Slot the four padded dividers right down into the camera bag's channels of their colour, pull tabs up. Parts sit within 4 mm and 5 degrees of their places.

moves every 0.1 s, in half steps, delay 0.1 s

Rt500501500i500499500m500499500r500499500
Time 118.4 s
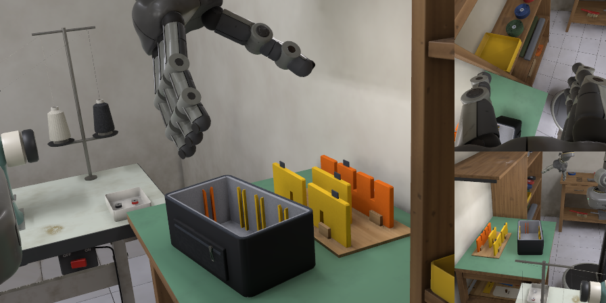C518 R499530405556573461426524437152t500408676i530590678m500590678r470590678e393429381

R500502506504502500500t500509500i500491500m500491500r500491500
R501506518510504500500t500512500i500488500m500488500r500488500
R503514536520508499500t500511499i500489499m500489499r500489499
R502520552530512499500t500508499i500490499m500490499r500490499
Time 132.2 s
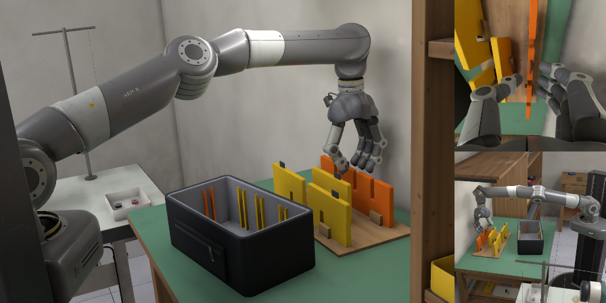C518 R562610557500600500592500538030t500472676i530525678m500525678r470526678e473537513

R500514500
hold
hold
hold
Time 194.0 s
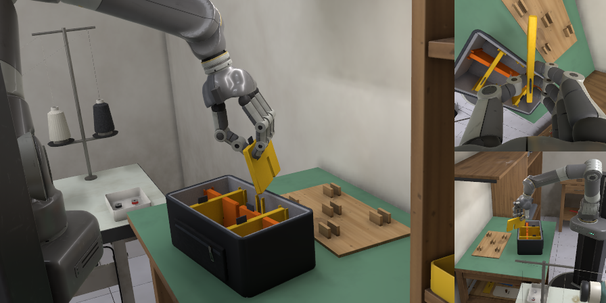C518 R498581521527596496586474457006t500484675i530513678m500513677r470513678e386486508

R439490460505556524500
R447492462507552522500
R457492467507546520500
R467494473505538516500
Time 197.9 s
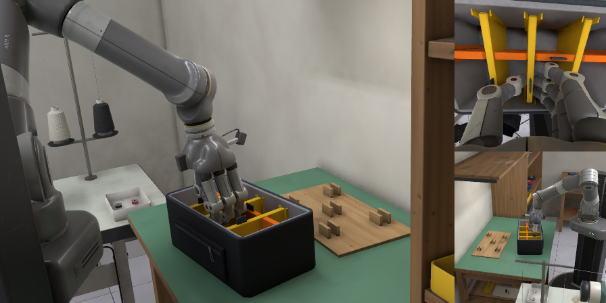C518 R481613510511599502554496416009t500482675i530514678m500514678r470515678e389495519

Rt500497500i500504500m500504500r500504500
R500500500t500495500i500506500m500505500r500506500
Rt500495500m500504500
R500494500t500497500m500503500
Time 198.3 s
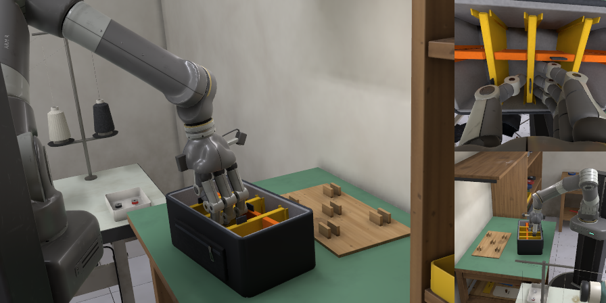C518 R481613510511599502554496416018t500478675i530519678m500519678r470520678e389495519

R500488500r500501500
R500474500
R500458500502500498500
R504442502506500496500
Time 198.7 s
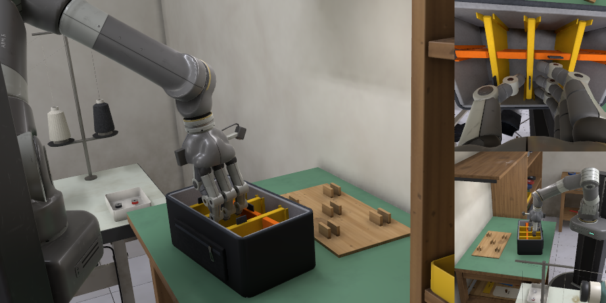C518 R481608510512599503554496416020t500477675i530521678m500521678r470521678e386493516

R510430504510498492500
R516424507516498487500
R518422509523500483500
R520430509525500481500
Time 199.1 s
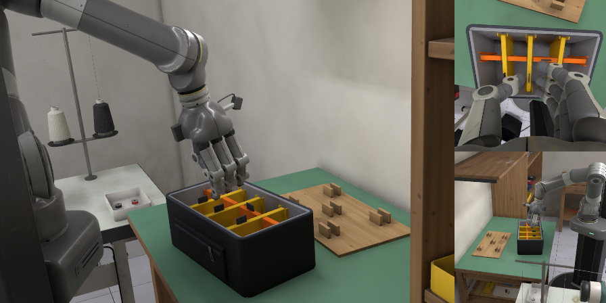C518 R485591511521597515554501416020t500477675i530521678m500521678r470521678e379487506

R520444507525498481500
R516460507521498485500
R512474504512500488500
R508486504506500494500
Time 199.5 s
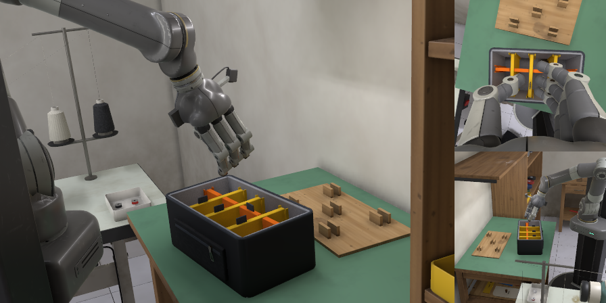C518 R488581513531590529556507417020t500477675i530521678m500521678r470521678e374483498

hold
hold
hold
hold
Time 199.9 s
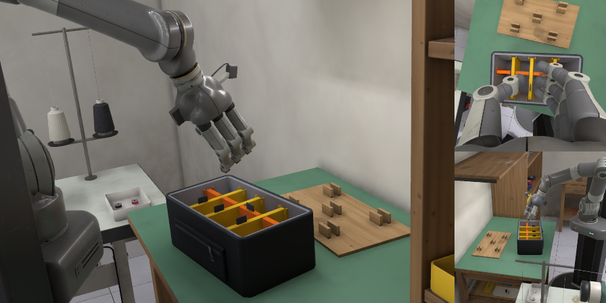C518 R489581513532590530556508417020t500477675i530521678m500521678r470521678e375483498

hold
hold
hold
hold
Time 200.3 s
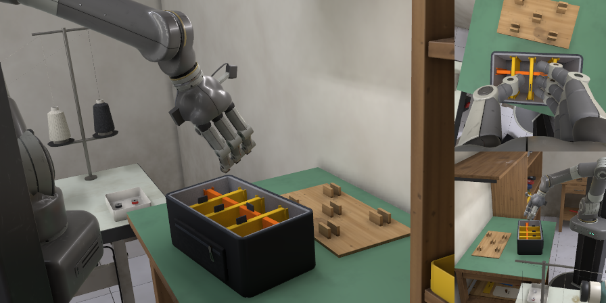C518 R489581513532590530556508417020t500477675i530521678m500521678r470521678e375483498

hold
hold
hold
hold
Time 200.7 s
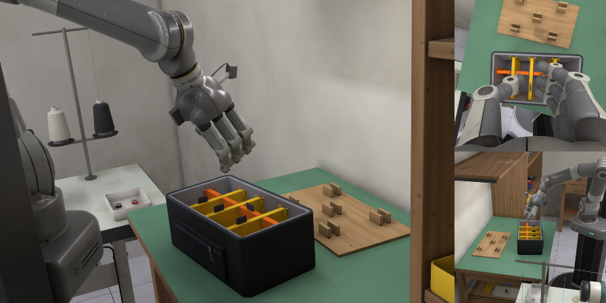C518 R489581513532590530556508417020t500477675i530521678m500521678r470521678e375483498

done
